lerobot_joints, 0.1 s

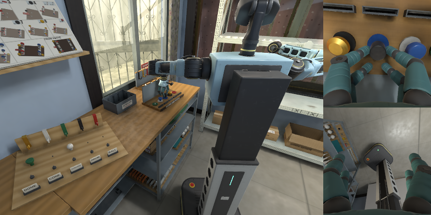R joints 121 84 -110 132 -80 96 1, 347 -301 271, 0 0 -100, -68 -73 0, 112, tips 19 -66 131, 19 66 131, -19 66 131, -19 -66 131. L joints 73 52 -92 67 -94 72 163, 539 388 60, 0 0 -100, -85 53 0, 24, tips 19 21 131, 19 -19 131, -19 -17 131, -19 17 131. Torso joints 827. Base. Camera -707 369 676, 85 2 -52, 3 -100 0
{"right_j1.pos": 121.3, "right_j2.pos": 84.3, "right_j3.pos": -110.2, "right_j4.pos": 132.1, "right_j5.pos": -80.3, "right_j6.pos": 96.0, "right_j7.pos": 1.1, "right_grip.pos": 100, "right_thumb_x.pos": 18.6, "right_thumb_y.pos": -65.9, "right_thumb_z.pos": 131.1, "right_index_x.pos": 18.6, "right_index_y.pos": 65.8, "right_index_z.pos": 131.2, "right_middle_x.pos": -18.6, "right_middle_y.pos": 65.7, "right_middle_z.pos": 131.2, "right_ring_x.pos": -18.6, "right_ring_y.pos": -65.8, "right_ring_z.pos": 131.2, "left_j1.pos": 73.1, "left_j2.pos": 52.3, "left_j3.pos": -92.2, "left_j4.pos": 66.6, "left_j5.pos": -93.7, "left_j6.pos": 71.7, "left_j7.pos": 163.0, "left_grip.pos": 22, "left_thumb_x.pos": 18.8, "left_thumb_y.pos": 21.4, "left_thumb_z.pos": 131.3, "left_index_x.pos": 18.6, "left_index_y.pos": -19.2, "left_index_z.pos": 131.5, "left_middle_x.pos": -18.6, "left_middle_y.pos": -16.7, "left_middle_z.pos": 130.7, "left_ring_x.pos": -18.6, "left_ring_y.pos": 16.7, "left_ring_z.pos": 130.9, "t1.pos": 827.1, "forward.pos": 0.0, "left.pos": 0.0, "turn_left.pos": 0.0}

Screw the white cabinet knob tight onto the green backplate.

{"right_j1.pos": 121.3, "right_j2.pos": 84.3, "right_j3.pos": -110.2, "right_j4.pos": 132.2, "right_j5.pos": -80.3, "right_j6.pos": 96.0, "right_j7.pos": 1.1, "right_grip.pos": 100, "right_thumb_x.pos": 18.6, "right_thumb_y.pos": -65.8, "right_thumb_z.pos": 131.2, "right_index_x.pos": 18.6, "right_index_y.pos": 65.7, "right_index_z.pos": 131.2, "right_middle_x.pos": -18.6, "right_middle_y.pos": 65.7, "right_middle_z.pos": 131.2, "right_ring_x.pos": -18.6, "right_ring_y.pos": -65.7, "right_ring_z.pos": 131.2, "left_j1.pos": 73.1, "left_j2.pos": 52.3, "left_j3.pos": -92.2, "left_j4.pos": 66.7, "left_j5.pos": -93.7, "left_j6.pos": 71.6, "left_j7.pos": 163.0, "left_grip.pos": 6, "left_thumb_x.pos": 18.8, "left_thumb_y.pos": 2.4, "left_thumb_z.pos": 123.3, "left_index_x.pos": 18.6, "left_index_y.pos": 4.8, "left_index_z.pos": 119.5, "left_middle_x.pos": -18.6, "left_middle_y.pos": 5.3, "left_middle_z.pos": 119.7, "left_ring_x.pos": -18.6, "left_ring_y.pos": -5.3, "left_ring_z.pos": 119.9, "t1.pos": 827.1, "forward.pos": -0.1, "left.pos": 0.1, "turn_left.pos": 0.0}
